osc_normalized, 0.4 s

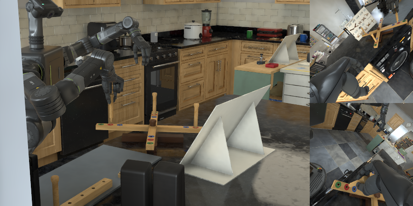R 344 -124 176, 1 5 -100, 18 98 5, 7, tips 15 35 124, 24 54 124, 6 59 125, -10 43 56, -22 42 51. L 406 403 250, 0 -1 -100, -71 71 -1, 49, tips 15 -15 124, 24 -79 125, 7 -79 126, -10 -40 66, -21 -39 59. Camera 685 -1854 625, -9 96 -25, 100 9 1

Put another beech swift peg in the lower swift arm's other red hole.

[-0.005, -0.015, -0.007, 0.000, 0.000, 0.000, 1.00, 0.000, 0.000, 0.000, 0.000, 0.000, 0.000, 0.000, 0.000, 0.000, 0.000, 0.000, 0.000, 0.000, 0.000, 0.000, 0.000, 0.000, 0.000, 0.000, 0.000, 0.000, -0.04, 0.000, 0.000, 0.000, 0.000, 0.000, 0.000, 0.000, 0.000, 0.000, 0.000, 0.000, 0.000, 0.000, 0.000, 0.000]
